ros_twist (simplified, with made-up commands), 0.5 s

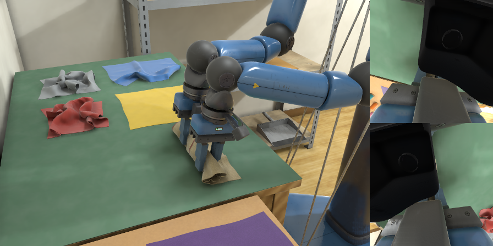R 531 -42 821, 16 0 -99, 99 -3 16, 19. L 533 76 820, 16 0 -99, -99 2 -16, 25. Base. Camera 808 668 1312, -30 -81 -50, -93 36 -2

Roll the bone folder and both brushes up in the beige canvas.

right_twist: {linear: {x: -0.008, y: 0.000, z: 0.007}, angular: {x: -0.02, y: -0.51, z: -0.01}}
right_gripper: {position: 0.013}
left_twist: {linear: {x: -0.008, y: 0.000, z: 0.010}, angular: {x: -0.01, y: -0.51, z: -0.02}}
left_gripper: {position: 0.019}
cmd_vel: {linear: {x: 0.000, y: 0.000}, angular: {z: 0.000}}
